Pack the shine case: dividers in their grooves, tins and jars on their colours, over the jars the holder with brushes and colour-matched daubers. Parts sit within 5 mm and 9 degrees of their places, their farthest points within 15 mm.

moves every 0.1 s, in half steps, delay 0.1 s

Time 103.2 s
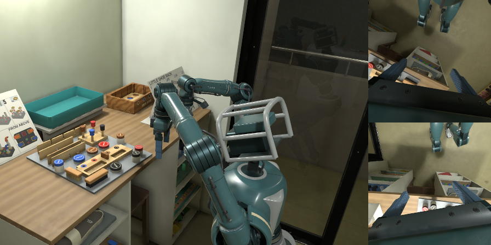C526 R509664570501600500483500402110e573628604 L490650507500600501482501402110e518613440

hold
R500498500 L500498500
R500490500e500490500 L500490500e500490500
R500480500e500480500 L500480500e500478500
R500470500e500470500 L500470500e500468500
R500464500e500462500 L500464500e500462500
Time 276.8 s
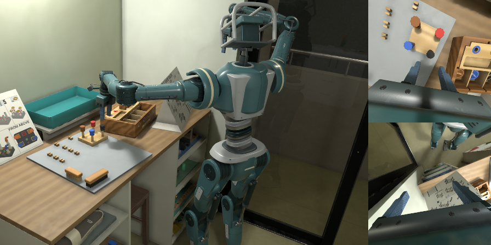C526 R568604703500600499439499421110e642563697 L410682627492600504540500592046e452622557

L478510390501504504500
L480510391501504504500
L480512391501506504500
L478512393501506504500e548508446
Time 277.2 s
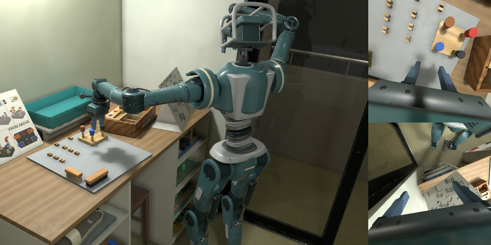C526 R568604703500600499439499421110e642563697 L405684603489599506543500590046e461622542

L478514390501506504500e545508451
L480516391501506504500e543508458
L480516391501506504500e540508464
L478520393
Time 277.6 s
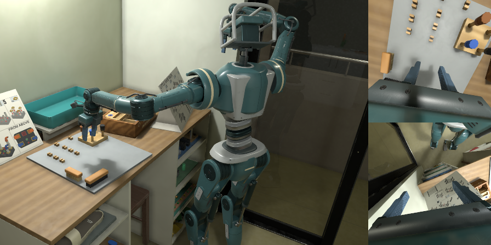C526 R568603703500600499439499421110e642563697 L401687580486599508547500588046e471624532

L478522393503504503500
L479524394501506504500
L482526403501506504500
L485528419e510514493
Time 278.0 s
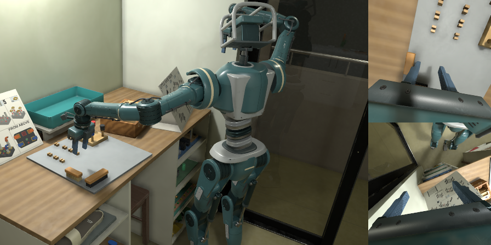C526 R568604703500600499439499421110e642563697 L396692557483598510550500586046e476625528

L490528441500504503500
L492524467
L496516484
hold
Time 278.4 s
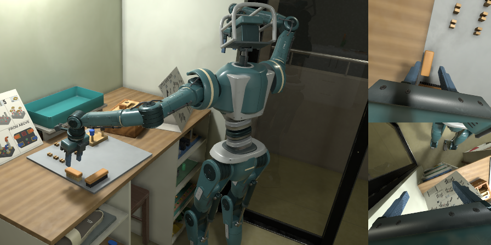C526 R568604703500600499439499421110e642563697 L394698546482598511552500585046e476627528

hold
hold
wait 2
L500502500
hold
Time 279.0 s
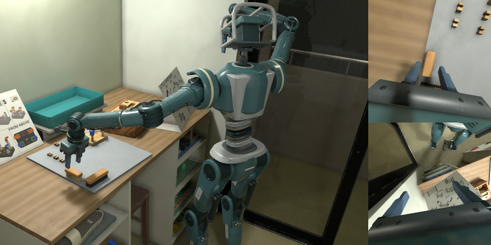C526 R568604703500600499439499421110e642563697 L394698546482598511552500585046e476627528

hold
hold
L500510500500498500500
L501522501
L500534500500498500500
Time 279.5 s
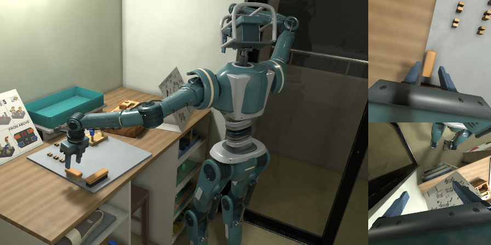C526 R568604703500600499439499421110e642563697 L394700546482598510552500586046e476627528

L500538500
L500534500
L500524500
hold
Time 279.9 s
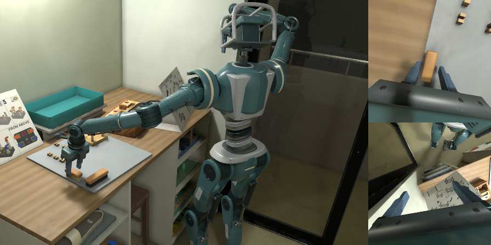C526 R568604703500600499439499421110e642563697 L394707546482598510551500586046e474628530

hold
L500500500
L500502500500500500460
L500502500500500500460
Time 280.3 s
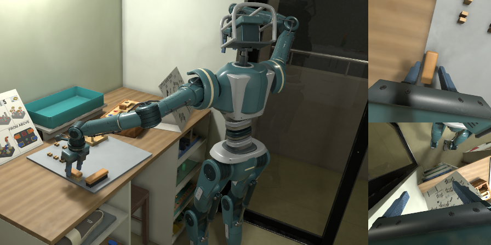C526 R568604703500600499439499421110e642563697 L394708546482598510551500586045e474628530

L500500500501500499460
hold
L500500500500500500500
hold
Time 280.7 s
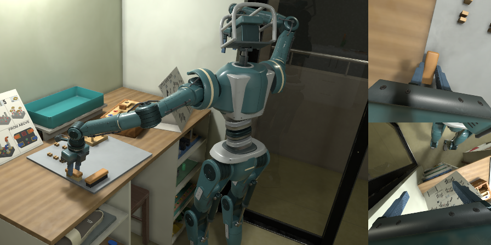C526 R568604703500600499439499421110e642563697 L394708546482598511551500586027e474628530

hold
hold
L501486504
L504472513500502500500
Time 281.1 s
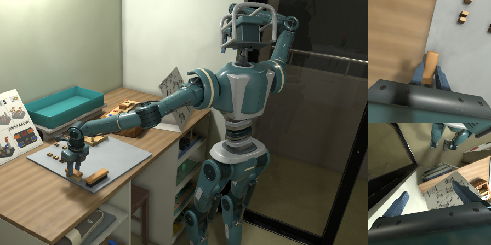C526 R568604703500600499439499421110e642563697 L394707546482598511551500586027e474628530

L509460540500510500500e512496492
L515456567500516500500e506496495
L520454590500520500500e501494499
L524458600500522500500
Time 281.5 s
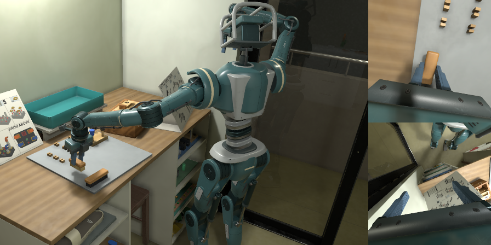C526 R568604703500600499439499421110e642563697 L397698559483598512560500580027e475627528

L523460606500524500500
L525464605501524499500
L525466607501524499500
L525470607500524500500
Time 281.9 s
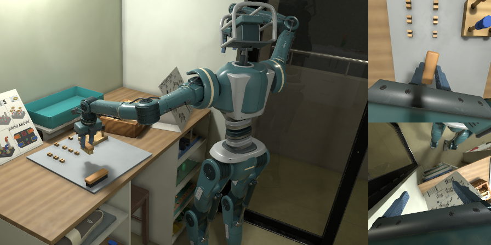C526 R568604703500600499439499421110e642563697 L402690581486598515573500569027e472624531

L525472607500524500500e466500531
L525472607501524499500e463504536
L525472607501526499500
L525474607500526500500
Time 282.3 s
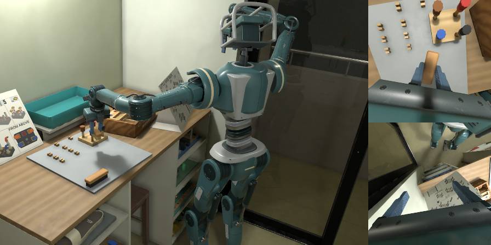C526 R568604703500600499439499421110e642563697 L407684604489598517584500554027e464624539

L526476609500524500500
L526476609501524499500
L526478609501524499500
L523480609501526501500
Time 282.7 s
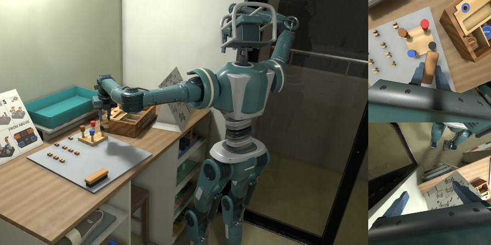C526 R568604703500600499439499421110e642563697 L413679628493598519593500538027e454622552

L525482607501526501500
L526482609500524500500
L526484609500524500500
L525486610500526500500
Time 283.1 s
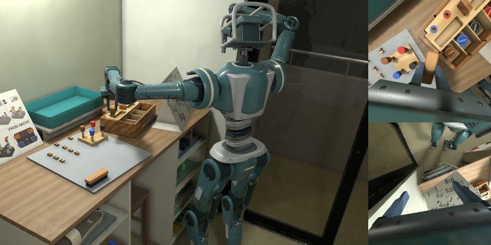C526 R568604703500600499439499421110e642563697 L418675651496598520598500520027e447620570

L525490610500526500500e483482594
L525490610500524500500
L526492609501524501500
L526498609503526500500
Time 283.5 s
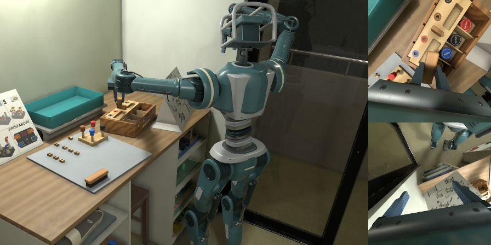C526 R568604703500600499439499421110e642563697 L424673675500598520600500501027e444617591

L526504609501526499500
L525508610500524500500
L525520607501524501500
L524530600501524501500
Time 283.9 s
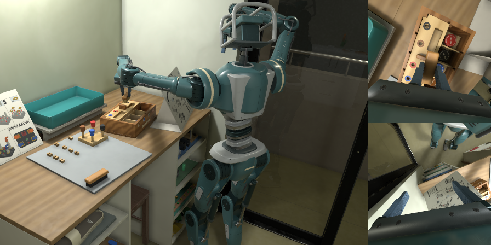C526 R568604703500600499439499421110e642563697 L430675698504598520598499482027e448618615

L518542579501518501500
L513548556501512501500
L504544529501506501500
L501532510
